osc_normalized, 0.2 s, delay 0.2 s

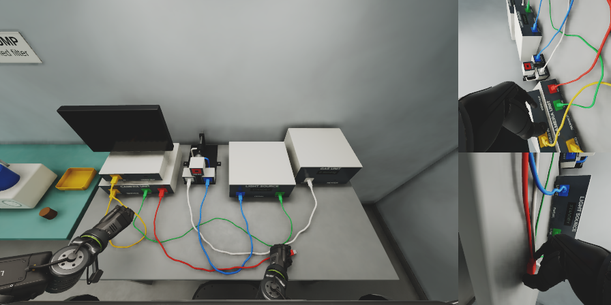R 256 -211 860, 17 -75 -64, 98 22 0, 15, tips 13 20 104, 13 58 105, 5 37 62, -9 33 56, -18 33 50. L 340 351 1020, 59 48 -65, -63 78 0, 18, tips 13 -18 104, 13 -61 105, 6 -37 62, -8 -34 56, -18 -32 50. Base. Head 0 50. Camera 128 2 1589, 65 0 -76, 0 -100 0

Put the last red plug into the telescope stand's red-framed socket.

[0.000, 0.000, 0.000, 0.000, 0.000, 0.000, 0.82, 0.000, 0.007, 0.000, 0.001, -0.016, 0.000, 0.000, 0.000, 0.000, 0.000, 0.000, 0.000, 0.000, 0.000, 0.000, 0.001, 0.001, 0.003, 0.000, 0.000, 0.000, 0.56, 0.000, 0.000, 0.000, 0.000, 0.000, 0.000, 0.000, 0.000, 0.000, 0.000, 0.000, 0.000, 0.000, 0.000, 0.000, 0.000, 0.000, 0.000, 0.000, 0.000]
